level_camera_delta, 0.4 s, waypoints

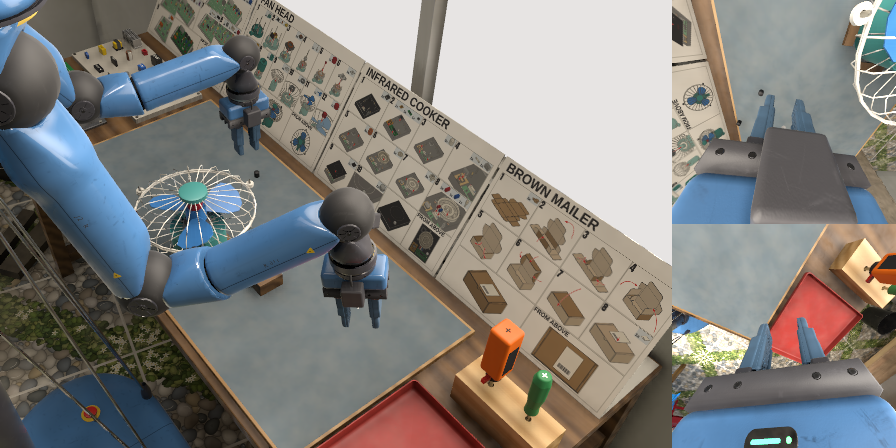R 68 885 704, 14 99 1, 98 -14 -14, 36. L -165 968 1239, 0 100 -1, -84 -1 -54, 27. Base. Camera 1131, 2 70 72, 100 -3 0

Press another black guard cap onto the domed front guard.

R500500500 L513541567501489499500 B500500500
